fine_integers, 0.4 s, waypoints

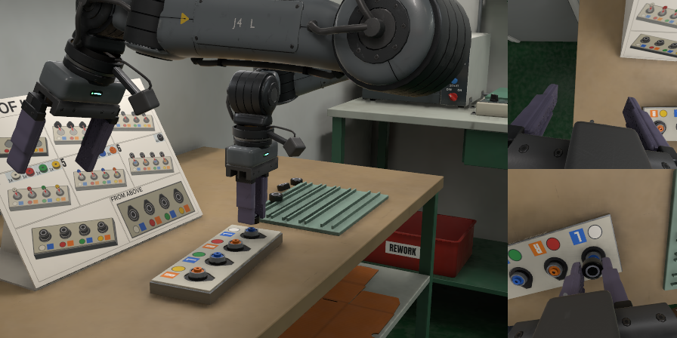R 252 -80 63, 2 0 -100, 0 -100 0, 28. L 326 295 228, 42 11 -90, -12 -98 -18, 94. Base. Camera -308 916 430, 47 -85 -24, -87 -49 0
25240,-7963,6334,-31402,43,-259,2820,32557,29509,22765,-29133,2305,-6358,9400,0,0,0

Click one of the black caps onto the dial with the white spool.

25086,-8160,4977,-31288,15,-2224,114,32588,29457,22764,-29152,2277,-6338,9400,-15,-16,1
